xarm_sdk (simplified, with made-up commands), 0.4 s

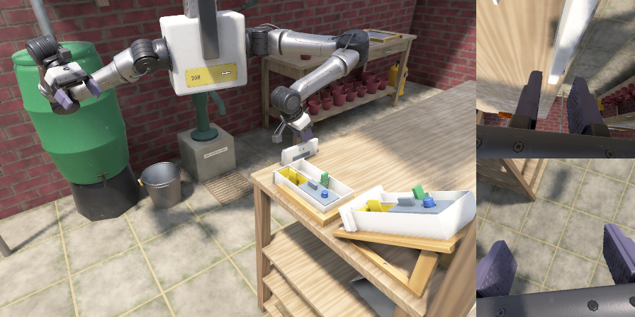R 272 -447 307, 49 42 -76, 68 -73 4, 94. L 422 235 102, -9 48 -87, -98 -20 0, 30. Base. Camera 1256 -259 624, -81 24 -54, 32 95 -6
right.set_servo_cartesian([272.5, -447.2, 307.4, 177.0, -40.2, 45.0])
right.set_gripper_position(850)
left.set_servo_cartesian([421.5, 234.7, 101.8, -179.7, 29.4, -78.3])
left.set_gripper_position(270)
base.move(0.0, 0.0, 0.0)

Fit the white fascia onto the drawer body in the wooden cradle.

right.set_servo_cartesian([272.6, -447.4, 307.4, 177.0, -40.2, 45.0])
left.set_servo_cartesian([419.2, 235.1, 96.1, -180.2, 30.4, -78.7])
